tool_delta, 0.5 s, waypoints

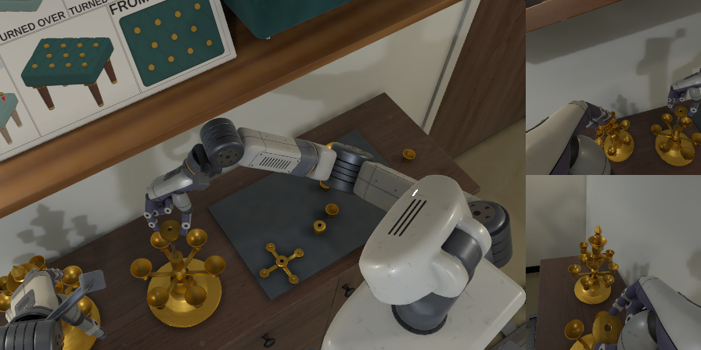R -184 1036 581, -5 90 -43, -99 0 13, 27, tips 16 13 124, 15 66 125, 6 45 63, -10 43 56, -22 42 51. L -269 830 334, 25 94 23, 68 0 -73, 96, tips 15 12 123, 21 -106 124, 4 -106 125, -13 -107 122, -28 -104 102. Base. Camera 1351, 1 83 56, 100 -1 0

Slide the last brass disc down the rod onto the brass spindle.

R499500513500500500485t500513499i502487497r500500500l501499500
